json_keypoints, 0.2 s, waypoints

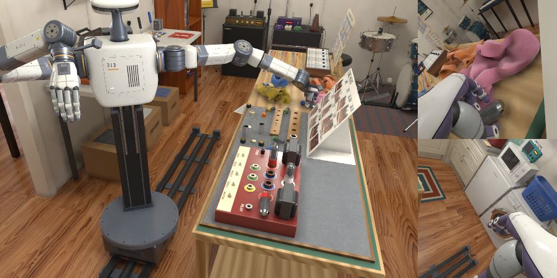R 524 -166 337, 0 0 -100, 100 0 0, 96, tips 15 -12 123, 21 106 124, 4 106 125, -13 107 122, -28 104 102. L 89 959 22, -9 11 -99, 44 -89 -14, 25, tips 15 -19 124, 15 -74 125, 6 -44 74, -10 -40 66, -22 -39 59. Base. Camera 1520 -50 788, -82 25 -51, 28 96 2
{"right": {"points": [524.1, -165.9, 456.9, 466.0, -165.9, 336.9, 582.0, -166.0, 336.9], "thumb": [14.9, -12.0, 123.1], "index": [21.1, 105.6, 124.2], "middle": [4.0, 106.3, 125.3], "ring": [-12.5, 106.7, 121.6], "little": [-28.1, 104.4, 102.2]}, "left": {"points": [100.1, 945.0, 141.1, 99.4, 939.0, 19.2, 79.6, 978.4, 25.5], "thumb": [14.9, -19.3, 124.1], "index": [15.1, -74.1, 125.0], "middle": [6.4, -43.6, 74.5], "ring": [-10.0, -40.2, 65.8], "little": [-21.7, -39.0, 59.4]}, "base": [0.0, 0.0, 0.000]}

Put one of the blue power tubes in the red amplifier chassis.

{"right": {"points": [523.8, -166.3, 457.0, 465.7, -166.3, 337.0, 581.7, -166.3, 336.9]}, "left": {"points": [99.3, 944.8, 140.4, 98.7, 938.5, 18.5, 78.7, 978.5, 24.9], "thumb": [14.9, -19.1, 124.0], "index": [15.0, -74.1, 125.0], "middle": [6.3, -43.7, 74.2], "ring": [-10.1, -40.2, 65.7], "little": [-21.4, -39.0, 59.4]}}
